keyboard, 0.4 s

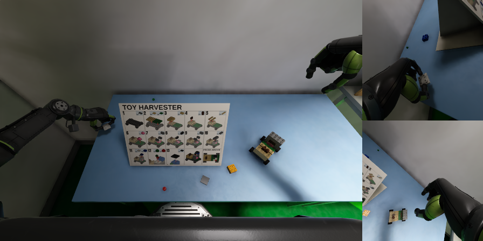R 359 244 305, 0 100 -1, -17 1 99, 27, tips 15 17 124, 15 76 125, 6 43 74, -10 41 66, -21 39 60. L -377 611 404, 0 100 0, -79 0 -62, 15, tips 17 -25 107, 18 -67 108, 6 -44 63, -9 -41 57, -22 -41 51. Base. Head 0 54. Camera 1417, 0 81 59, 100 0 0

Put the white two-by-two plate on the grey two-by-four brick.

L> r92 w1 x15 ring 0 -1 -1
